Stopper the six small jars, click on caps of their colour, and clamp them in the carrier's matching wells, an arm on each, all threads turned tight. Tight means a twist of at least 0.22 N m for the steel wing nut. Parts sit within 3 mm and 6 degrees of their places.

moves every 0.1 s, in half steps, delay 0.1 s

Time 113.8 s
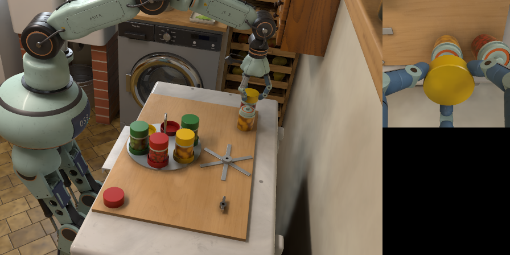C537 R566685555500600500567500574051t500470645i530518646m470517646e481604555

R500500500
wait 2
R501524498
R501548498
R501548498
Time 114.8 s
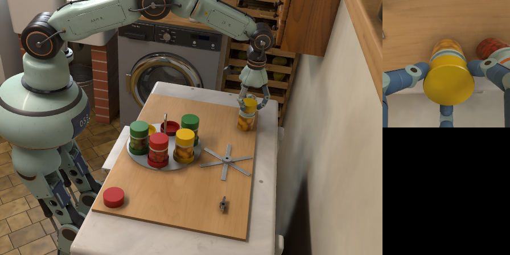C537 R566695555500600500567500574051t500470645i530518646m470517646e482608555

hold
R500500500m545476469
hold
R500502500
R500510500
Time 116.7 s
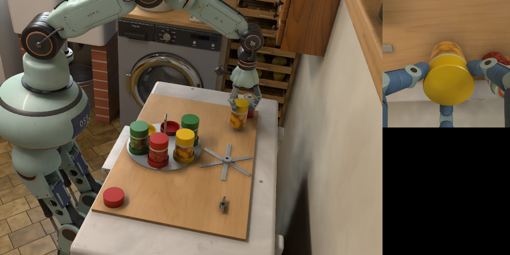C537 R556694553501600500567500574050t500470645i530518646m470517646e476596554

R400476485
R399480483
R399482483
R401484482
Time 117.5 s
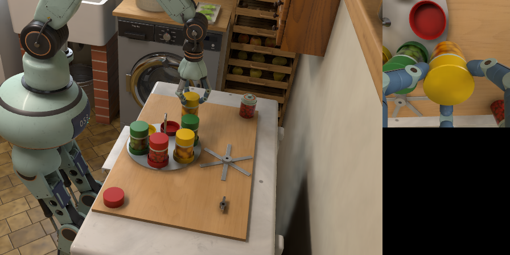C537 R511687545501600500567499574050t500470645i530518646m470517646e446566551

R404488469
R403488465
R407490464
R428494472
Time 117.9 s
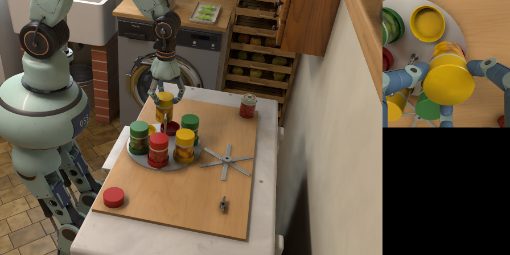C537 R490685538501600500567499574050t500470645i530518646m470517646e431558550

R452500481
R477500491
hold
R500498500
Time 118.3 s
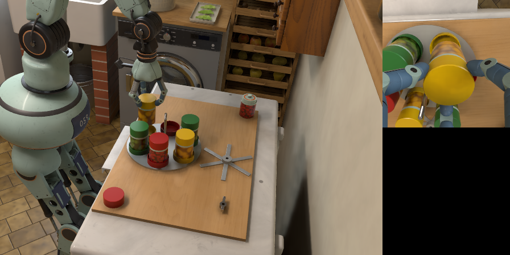C537 R478684534501600500567499574050t500470645i530518646m470517646e424555550

hold
R500502498
R501522496
R501540494
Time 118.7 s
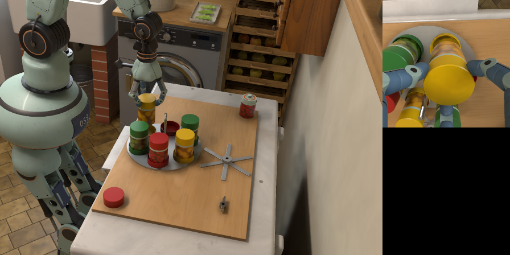C537 R478685534500600500567500574050t500470645i530518646m470517646e424556550

R501540496
R500528498
R498520500
R498518500
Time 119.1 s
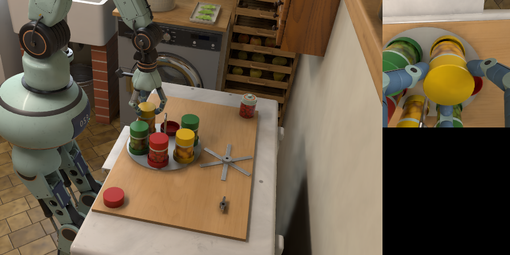C537 R478693533500600500567500574050t500470645i530518646m470517646e431558547

R500514500
R500510500
R500508500
R500506500
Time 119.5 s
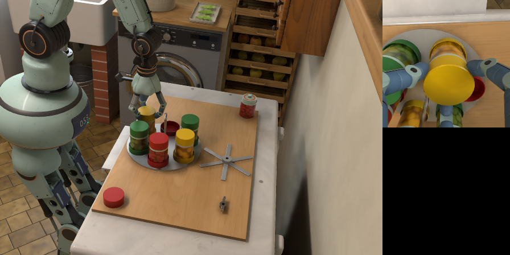C537 R478696533500600500567500574050t500470645i530518646m470517646e434560546

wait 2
Rt500519493i475486489m525485489
Rt500501500i499500500m501500500
Rt500498500i501501500m498501500
Rt500496500i503502500m497502500
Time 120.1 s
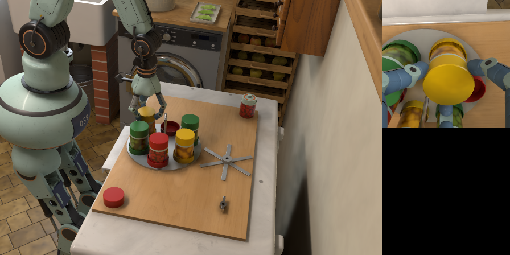C537 R478697533500600500567500574054t500468646i532518646m469518646e434560546

Rt500492500i505503500m495503500
Rt500490500i506503500m494503500
Rt500493500i503502500m496502500
R500496500t500497501
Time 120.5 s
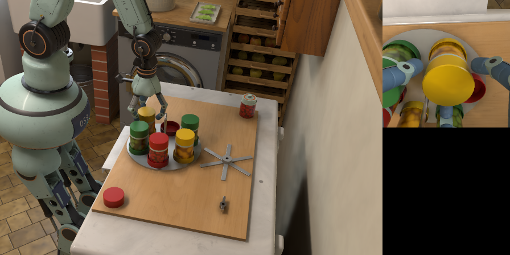C537 R478697533500600500567500574067t500459646i537521646m464521646e435560546

R500478500
R498458499
R485442487
R474438469
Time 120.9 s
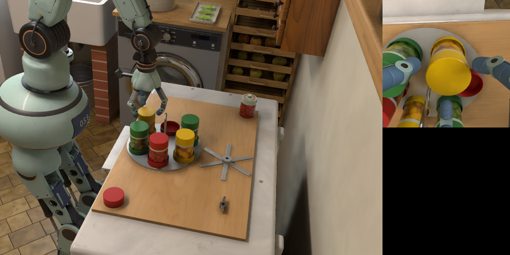C537 R478691533500600500567500574069t500458647i537522646m463521646e430558547

R467458440
R465482412
R470506398499500502500
R477522393
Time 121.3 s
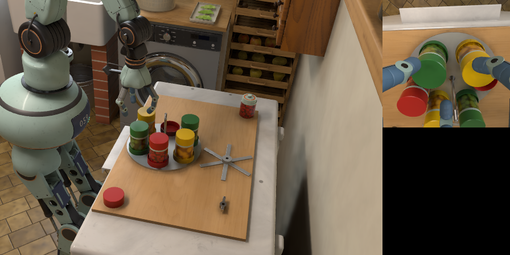C537 R471683518501600501567499574069t500458647i537522646m463521646e420555547

R480532392
R484534391
R486536390
R489538394
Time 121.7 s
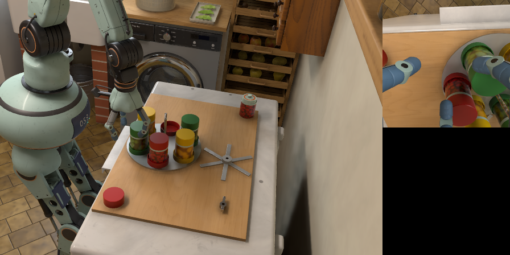C537 R466690492500600501567499574069t500458647i537522646m463521646e428561531

R489538392
R486538390
R487538392
R486538398
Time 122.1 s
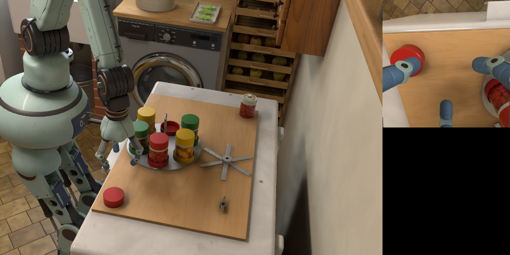C537 R464697471500600501567499574069t500458647i537522646m463521646e432567519

R489538420
R491534447
R496520474
hold
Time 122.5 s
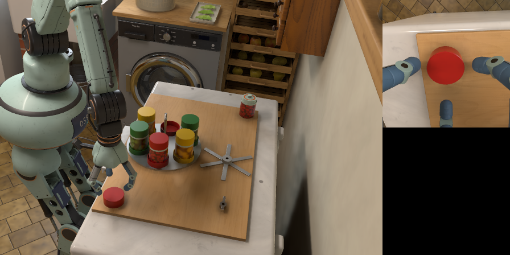C537 R462704456500600501567500574069t500458647i537522646m463521646e434576506

R500502500
hold
hold
hold
R502518501
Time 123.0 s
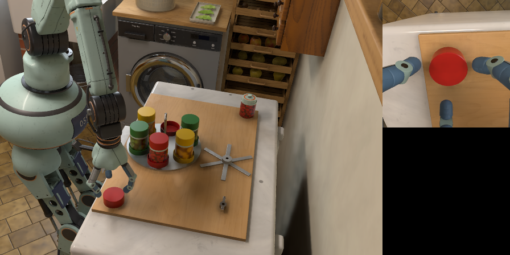C537 R462705456500600500567500574069t500458647i537522646m463521646e434576505

R505534503
R504540501
R502536500t500505500i496498501m504498501
R500528500
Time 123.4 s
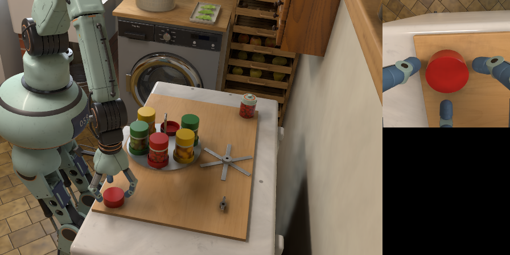C537 R463711456500600500567500574069t500458647i537522646m463521646e436580503

R498520500t500505500i496498500m504498500
Rt500505500i496497500m505497500
R500504500t500505500i495497500m505497500
Rt500505500
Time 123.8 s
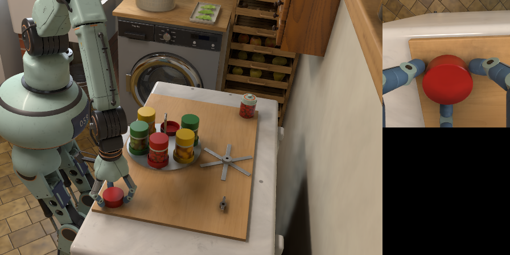C537 R462715456500600500567500574059t500463647i533519647m467519647e438582501

Rt500501500i499499500m501499500
Rt500515495i481489493m519489493
Rt500529487i465480480m535480480
Rt500538479i455474468m545474467
Rt500537480i456475469m544475468
R500496500t500536481m544475469
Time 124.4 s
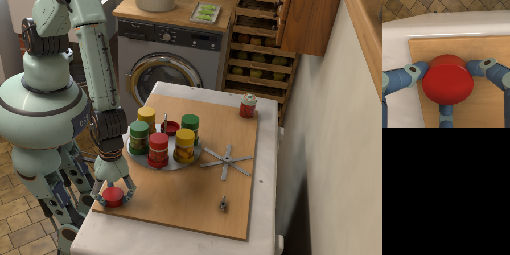C537 R462715456500600500567500574051t500468646i530517646m471517646e438582501

R505484505t500535482
R513468513
R534452529
R552442547
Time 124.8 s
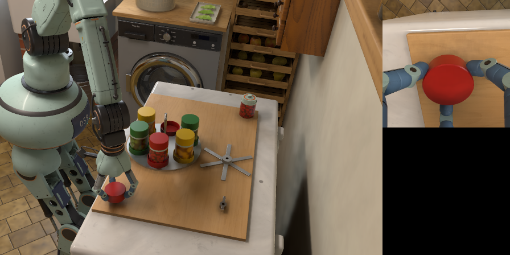C537 R465711458500600500567500574051t500469645i530517646m471517646e437580503

R563440557
R565440559
R565440557
R565440559
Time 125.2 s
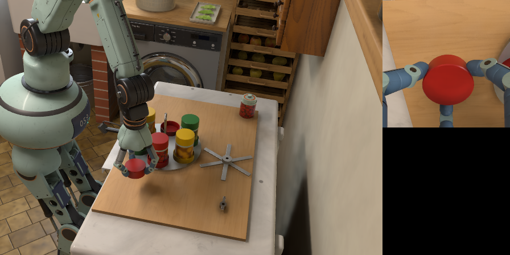C537 R478697470500600499567501574051t500469645i530517646m471517646e439573515

R566444562
R567450564
R569456566
R572462569
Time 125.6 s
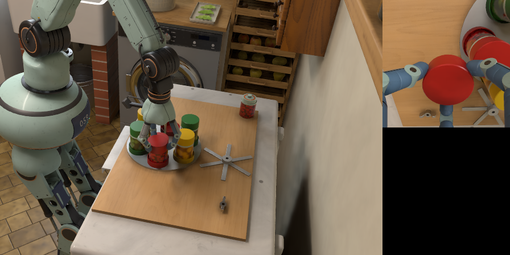C537 R493685484499600499567501574051t500469645i530517646m471517646e440568525

R570472572
R569480576
R570490578
R570498580
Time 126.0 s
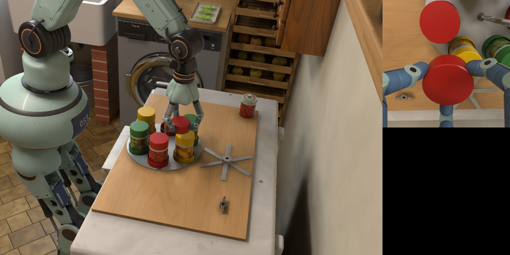C537 R508680500499600499567501574051t500469645i530517646m471517646e444568533

R566506581
R566514581
R566516581
R565516583
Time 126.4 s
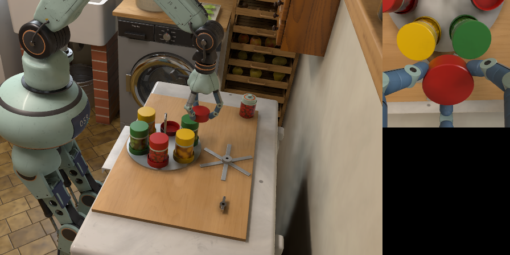C537 R523682518499600499567501574051t500469645i530517646m471517646e452572539

R565516583
R567514583
R566510581t500534482i455476469m544476469
R566506581
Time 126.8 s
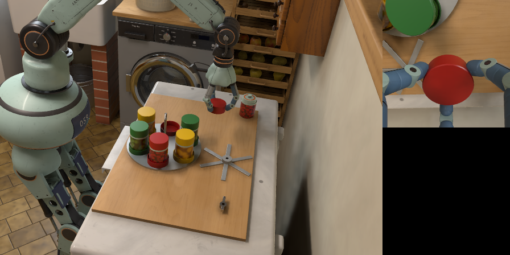C537 R538685536499600499567501574051t500469645i530517646m471517646e462579546

R566504581
R567502583
R566498581
R568496580
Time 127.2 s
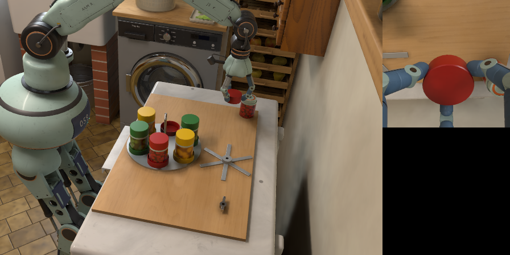C537 R553685554499600499567501574051t500469645i530518646m471517646e471589554

R568498578
R566500577502500500500
R552502562
R535504543
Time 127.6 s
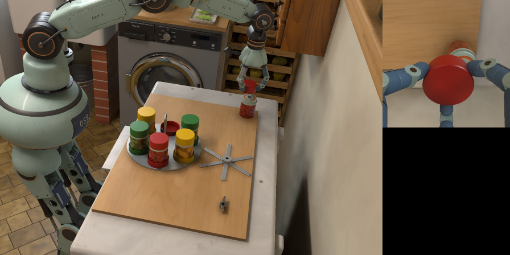C537 R567685571499600499567501574051t500469645i530518646m471517646e481605563

R517504521
R505502505
hold
hold
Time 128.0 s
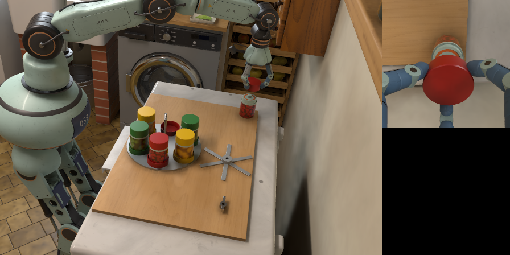C537 R570685575499600500567501574051t500469645i530518646m471517646e485615566

hold
R500524500
R500548500
R500548498
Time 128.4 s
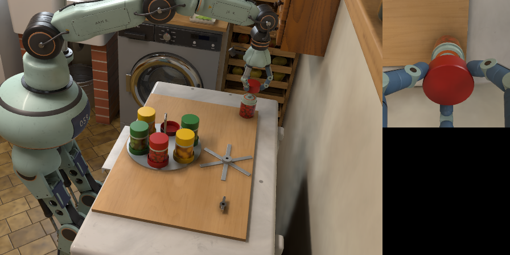C537 R570689575499600500567500574051t500469645i530518646m471517646e485615566

R500534498
R500526500t500534483m545476468
R500522500
R500512500
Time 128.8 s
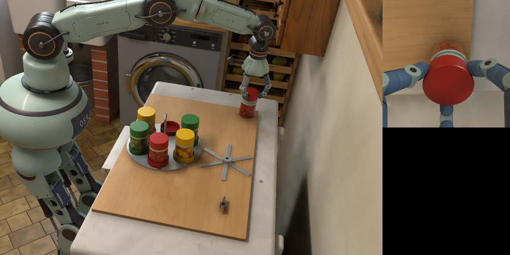C537 R570696575500600500567500574051t500469645i530518646m471518646e485618565

hold
hold
R500502502
R500498502
R500496502
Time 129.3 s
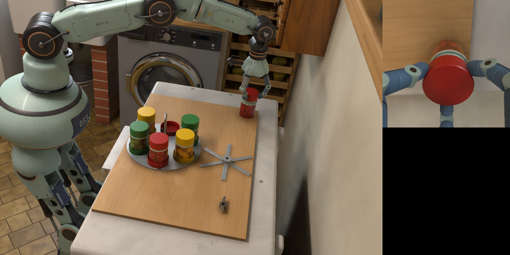C537 R570696575500600500567500574051t500469645i530518646m471518646e485617565

R500498502
R500504502
R500510500
R500508500
